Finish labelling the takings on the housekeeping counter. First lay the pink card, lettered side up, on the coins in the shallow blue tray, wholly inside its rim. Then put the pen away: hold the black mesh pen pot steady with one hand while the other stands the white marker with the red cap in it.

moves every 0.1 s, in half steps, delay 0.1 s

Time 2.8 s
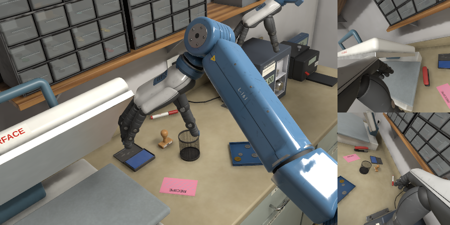C532 R578633558500600500400500503137t521484675i530648677m506649678r482650673l460647646e710570603 L486622417500600500600500497136t521515675i530351677m506351678r482350673l460353646e567609326

Re487536510
Re486532508
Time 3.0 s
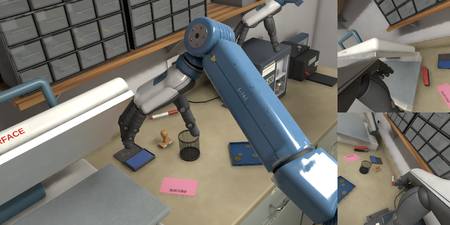C532 R578633558500600500400500503137t521484675i530648677m506649678r482650673l460647646e710574604 L486622417500600500600500497136t521515675i530351677m506351678r482350673l460353646e567609326

Re488528507
Re488530507
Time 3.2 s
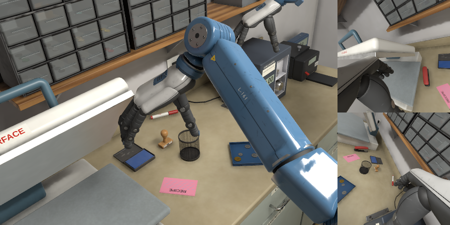C532 R578633558500600500400500503137t521484675i530648677m506649678r482650673l460647646e710577604 L486623417500600500600500497136t521515675i530351677m506351678r482350673l460353646e567610326

R503496498e488530507
Re488530507
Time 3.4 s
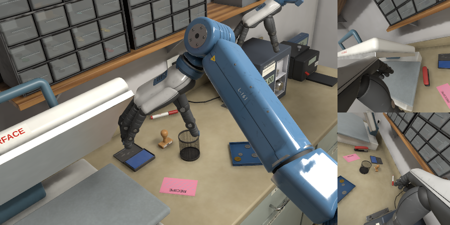C532 R577632558500600500400500503137t521484675i530648677m506649678r482650673l460647646e709580605 L485622417500600500600500497136t521515675i530351677m506351678r482350673l460353646e567609326

Re486524505
Re486522505
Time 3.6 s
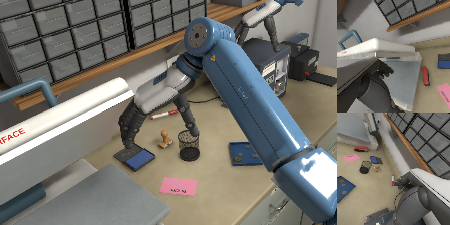C532 R578633558500600500400500503137t521484675i530648677m506649678r482650673l460647646e709582605 L486622417500600500600500497136t521515675i530351677m506351678r482350673l460353646e567609326

Re485528506
Re484526505
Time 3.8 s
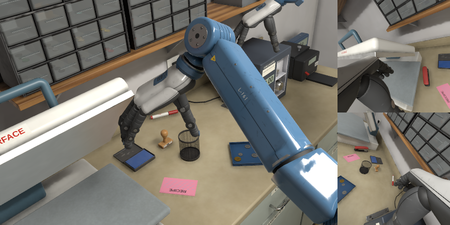C532 R578633557500600500400500503137t521484675i530648677m506649678r482650673l460647646e708585605 L486622417500600500600500497136t521515675i530351677m506351678r482350673l460353646e567609326

Re487522502 Le498502507
hold
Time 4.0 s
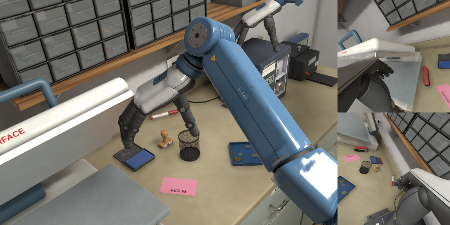C532 R578633557500600500400500503137t521484675i530648677m506649678r482650673l460647646e708588605 L486623417500600500600500497136t521515675i530351677m506351678r482350673l460353646e567610326

hold
hold
